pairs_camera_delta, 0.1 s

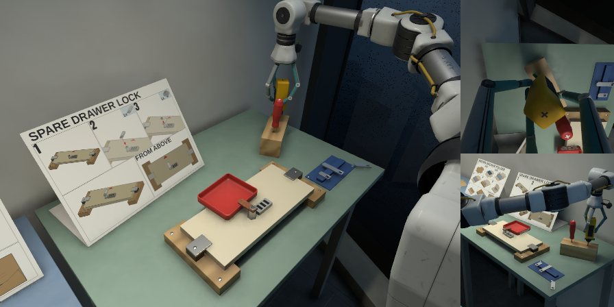R 174 -191 1095, -2 81 59, 28 57 -77, 38, tips 0 -17 194, -8 35 189, -19 -12 194. Base. Camera 625, 3 -81 -58

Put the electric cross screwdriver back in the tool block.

position x=+1 y=+0 z=+0 rotation rx=-0.2 ry=+0.0 rz=+0.0 grip=+12 thumb thumb_x=+0 thumb_y=-17 thumb_z=+4 index index_x=+24 index_y=-3 index_z=+7 middle middle_x=-13 middle_y=+19 middle_z=+4 | base forward=+0 left=+0 turn_left=+0.0
